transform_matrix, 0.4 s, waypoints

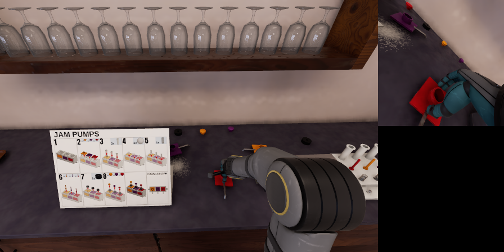R 467 -9 34, 0 0 -100, 99 -15 0, 48, tips 12 9 104, 18 69 105, 3 70 105. Base. Camera 25 156 662, 78 -3 -63, -4 -100 0
matrix: 0.145 0.989 -0.004 0.467 0.989 -0.145 0.000 -0.009 -0.001 -0.004 -1.000 0.034; gripper: 0.048; thumb: 0.012 0.009 0.104; index: 0.018 0.069 0.105; middle: 0.003 0.070 0.105
base: 0.000 0.000 0.000

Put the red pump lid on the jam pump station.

matrix: 0.146 0.989 -0.001 0.466 0.989 -0.146 -0.001 -0.009 -0.001 -0.001 -1.000 0.031; gripper: 0.041; thumb: 0.013 0.014 0.104; index: 0.018 0.065 0.105; middle: 0.003 0.066 0.105
